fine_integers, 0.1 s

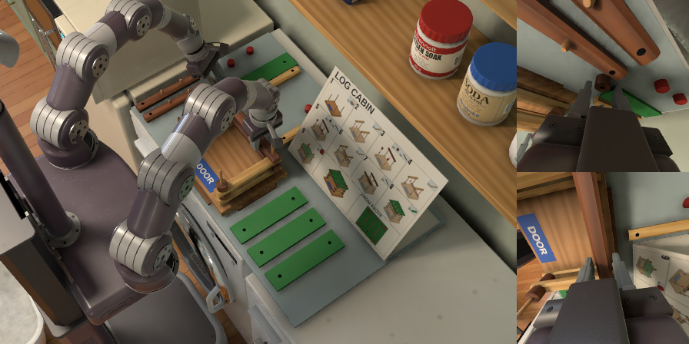R 499 21 122, 0 9 -100, 100 1 0, 35. L 534 298 48, 21 -36 -91, 86 50 0, 40. Base. Camera -53 -846 1694, 27 43 -86, 82 -57 -3
49939,2120,12201,-21705,-21834,-907,3520,53361,29797,4798,13718,23854,-3048,3993,0,0,0

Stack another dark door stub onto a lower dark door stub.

49923,2108,12207,-21703,-21833,-905,3520,53283,29780,3500,13696,23855,-3024,3992,7,-1,-1
